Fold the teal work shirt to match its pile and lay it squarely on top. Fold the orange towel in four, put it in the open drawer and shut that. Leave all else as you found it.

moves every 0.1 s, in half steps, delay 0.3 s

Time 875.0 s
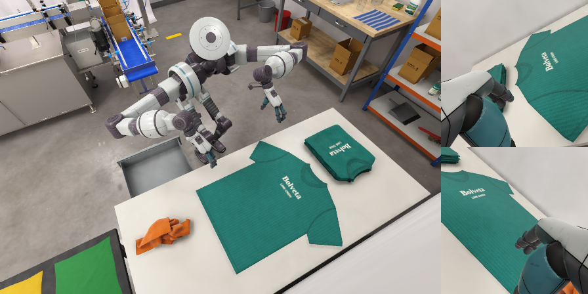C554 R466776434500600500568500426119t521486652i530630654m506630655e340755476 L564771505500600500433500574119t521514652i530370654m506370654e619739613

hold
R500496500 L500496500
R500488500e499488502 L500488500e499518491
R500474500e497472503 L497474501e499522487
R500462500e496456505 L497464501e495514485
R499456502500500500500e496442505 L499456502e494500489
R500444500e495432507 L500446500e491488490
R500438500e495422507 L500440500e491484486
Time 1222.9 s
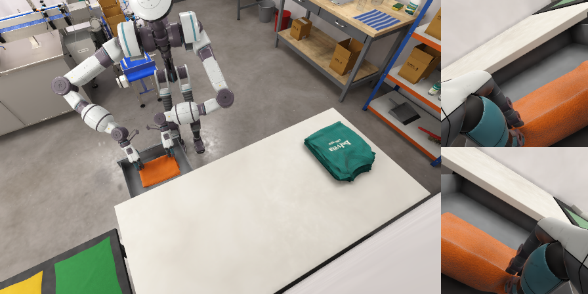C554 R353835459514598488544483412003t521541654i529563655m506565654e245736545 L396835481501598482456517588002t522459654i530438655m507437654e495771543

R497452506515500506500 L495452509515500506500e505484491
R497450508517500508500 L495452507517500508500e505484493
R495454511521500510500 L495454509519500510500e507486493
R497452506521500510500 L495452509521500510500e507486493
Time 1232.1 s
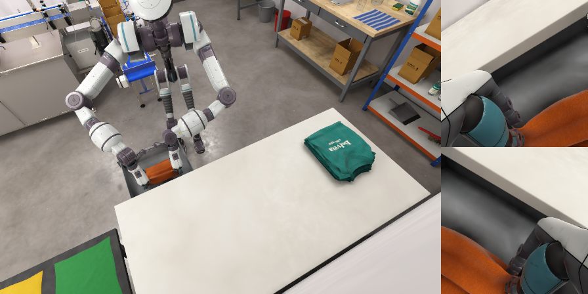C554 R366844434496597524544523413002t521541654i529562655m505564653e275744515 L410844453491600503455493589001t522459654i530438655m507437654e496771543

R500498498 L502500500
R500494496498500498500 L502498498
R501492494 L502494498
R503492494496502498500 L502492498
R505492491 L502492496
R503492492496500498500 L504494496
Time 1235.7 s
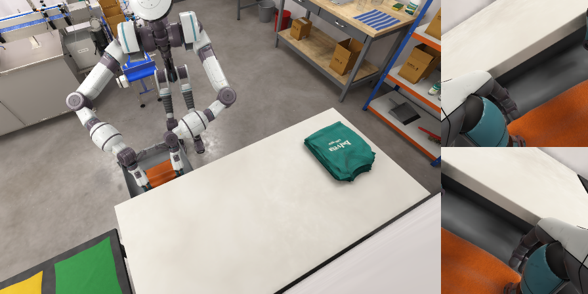C554 R369843427503600509545507411027t521535653i530582654m506582655e274746516 L412843449492600502455495589026t521465653i530418655m506419654e496770543

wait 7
R500486502498500498500 L500488500498500500500
R498472502 L498474502e508488495
R496458504494500497500 L498458504496500498500e511482493
R495452507492500497500 L495450509494500497500e511482495
R491450511491500495500 L495448511494500497500e514484496
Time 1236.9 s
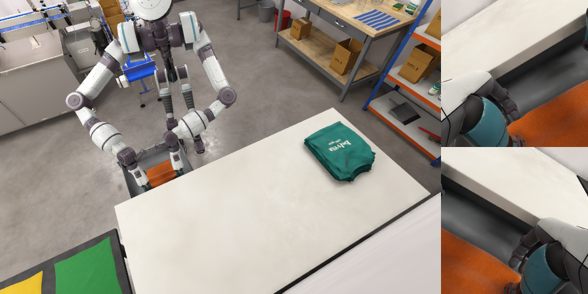C554 R369841427504600508545506411027t521535653i530582654m506582655e274746517 L412842449492600501455495589026t521465653i530419655m506419654e497770543

R489450513491498495500 L496446515494502497500e516484498
R484456518492498497500 L498450522494504497500e520484502
R482458522490498497500 L499450528494506497500e525484503
R477458527490498497500 L500452536494506497500e527486507
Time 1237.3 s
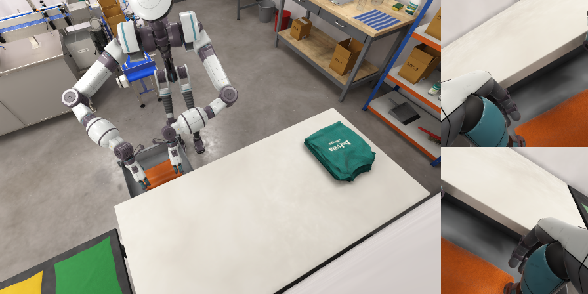C554 R368830428507600502545499411027t521535653i530582654m506582655e267742521 L412830451494600496456501590026t521465653i530419655m506419654e500766541

R471462531492496497500 L501454546494504497500e527488511
R468464536492496497500 L504456554494504497500e530490515
R466470540492496497500 L504460558494506497500e532490517
R464480542492498497500 L507470560494506497500e530494517
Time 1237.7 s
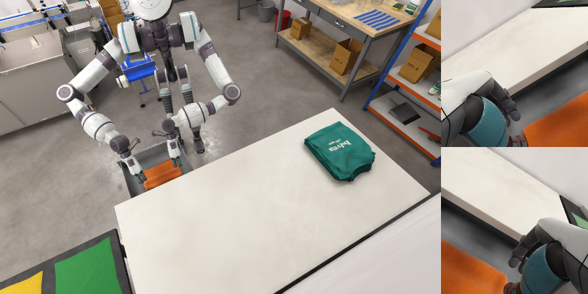C554 R364823433508600496546492412027t521535653i530582654m506582655e261739525 L412821457495600492459506591026t521465653i530419655m506419654e504764542

R466482538492498497500 L506472558496504496500e526494515
R469490534494498497500 L505480550496502496500
R477494525496498498500 L504486538498502498500
R485498514 L502494520
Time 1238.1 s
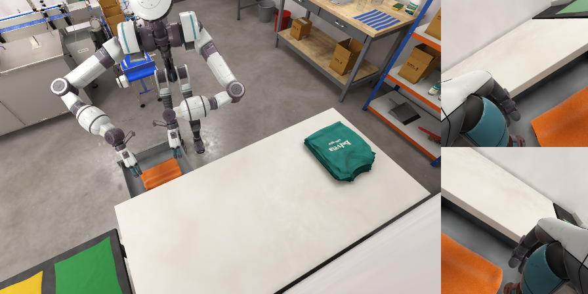C554 R356817441511599489548485413027t521535653i530582654m506582655e249733537 L413813470497599486462512592026t521465653i530419655m506419654e512762547

L501498506
hold
hold
hold
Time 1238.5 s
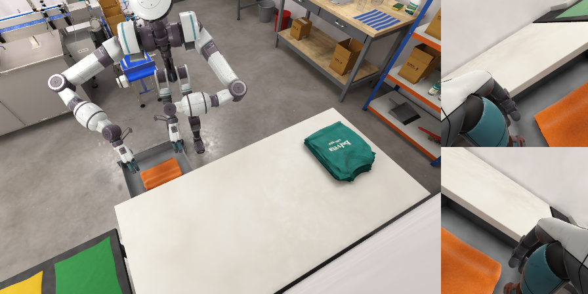C554 R353816445512598486548482414027t521535653i530582654m506582655e246731541 L414811475498599484463514592026t521465653i530419655m506419654e514762549

hold
hold
hold
hold
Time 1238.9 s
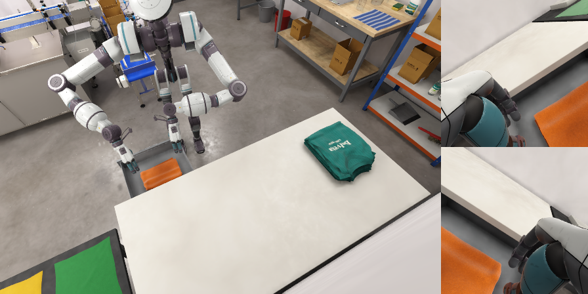C554 R353816445512598487548483414027t521535653i530582654m506582655e246731541 L414811475498599485463513592026t521465653i530419655m506419654e514762548

R491498511498500498500t500502500i500497500m500496500 L502498502t500504500i500496500m500496500
R483494524496498498500t500504500i500496500m500495500 L505494506498502498500t500507500i500493500m500492500
R472490539492498497500i500496500m500494500 L507490509t500510500i500490500m500490500
R469488548489498495500t500504500i500495500m500494500 L507488513498502498500t500511500i500489500m500489500
R460492557487496495500t500504500i500495500m500494500 L510486515500504498500t500512500i500489500m500489500
R458494559487496495500i500495500m500495500 L512484517500504496500t500512500i500489500m500489500
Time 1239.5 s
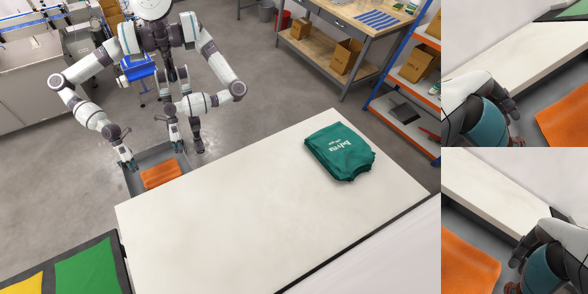C554 R351815447512598485549481415021t521537653i530579654m506578655e243729545 L414810475498599484464514592035t521470653i530414655m506414654e515761549

R456496561487496495500t500504500i500495500 L514482519498504496500t500509500i500491500m500491500
R458500561487498493500t500504500 L516482520e521484508
R462502558487496493500t500504500 L516482518498504498500
R466502554487496493500t500503499i500497499m500498499 L516482516
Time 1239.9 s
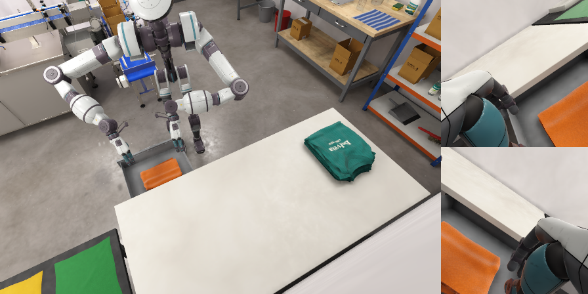C554 R344813457516596478550473418012t522541653i530574655m506572655e237724555 L416808478499599483466515593059t521482653i530402655m505402654e517760550

R467504548487496493500t499500500i500499500m500500499 L514486517500504498500
R468506542487498493500t499500500 L512488515500502498500
R472508539487496493500 L512488515500502498500
R474508539487496491500 L512488515498504498500
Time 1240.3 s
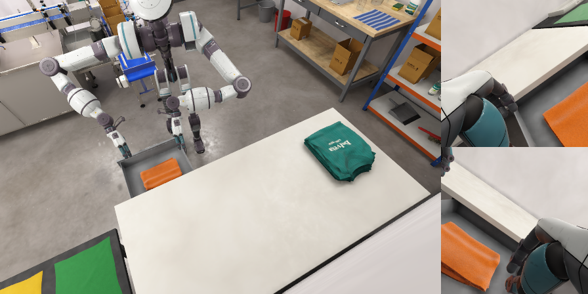C554 R336813469520593469550463422005t522545653i530570654m506570655e231716565 L419804482500598482469518593070t521487653i530397655m505397654e522757552

R471512543487496489500t500501500m500500501 L514486517
R467518550485496490500 L516486520500504498500
R467522552483494488500 L519482524500504498500
R471530549482494486500 L521480528498506498500e528480519
